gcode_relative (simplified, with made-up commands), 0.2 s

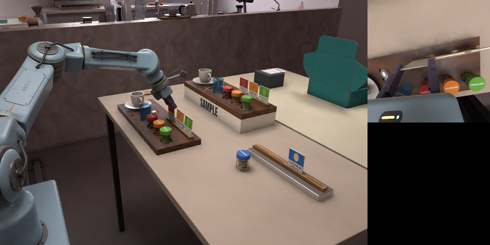R 636 376 103, 47 -8 -88, 1 -100 9, 53. Base. Camera 178 -633 542, 40 81 -42, 89 -45 0

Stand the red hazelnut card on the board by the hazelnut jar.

G91 G1 X1.0 Y-0.5 Z-2.7 A1.5 B0.9 C0.0 S49.3
